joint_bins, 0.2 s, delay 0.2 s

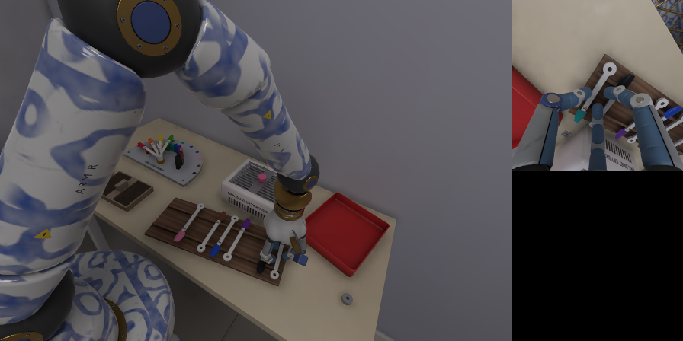R joints 10 27 -1 117 1 36 -131, 459 -82 794, 0 -1 -100, -49 87 -1, 22, tips 0 -19 147, 16 10 147, -16 9 147. Torso joints 442. Base. Camera 150 -260 1323, 57 52 -64, 72 -69 9

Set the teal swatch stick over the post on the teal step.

128 131 128 128 128 125 128 38 128 128 128 128 128 128 128 128 128 128 128 128 128
